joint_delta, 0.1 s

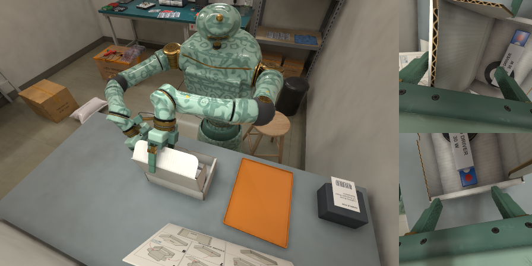R joints 94 36 -72 90 129 -95 -14, 570 -95 883, -5 48 -88, 100 9 0, 87. L joints 117 9 -84 78 111 -112 19, 641 16 994, 44 3 -90, -89 -8 -44, 110. Torso joints 187. Base. Camera 896 297 1534, -58 -30 -75, -44 90 -3

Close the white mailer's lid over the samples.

R496497496498490501498501 L524509490543605467557499 B500500500
